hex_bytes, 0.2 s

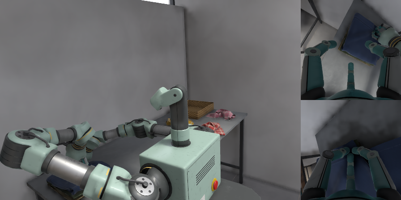R -501 656 1192, -60 76 23, 77 63 -7, 8, tips 0 -12 147, 10 6 146, -10 5 146. L -416 503 927, -48 79 38, -22 -53 82, 80, tips 0 48 147, 42 -24 147, -42 -24 147. Base. Camera 1492, -2 24 97, 100 8 0

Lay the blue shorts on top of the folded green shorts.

80A7F17ED800800800BB780073D8008A785A7FF7298837FF800800800800800800700800800800800800800800800800800800800
